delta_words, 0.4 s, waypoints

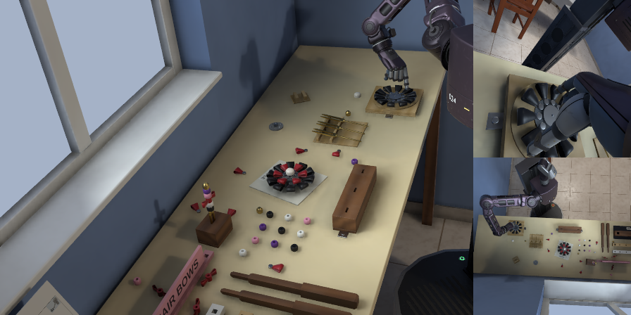R 410 960 1779, 0 100 0, 52 0 -85, 58, tips 12 -9 104, 13 88 104, 5 37 62, -8 34 55, -18 33 50. Base. Camera 1021, -7 55 83, 99 13 0

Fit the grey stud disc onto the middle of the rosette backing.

R left 5 up 4 near 1 cw 1 close 6t500507499i500493499m500500500r500500500l500500499
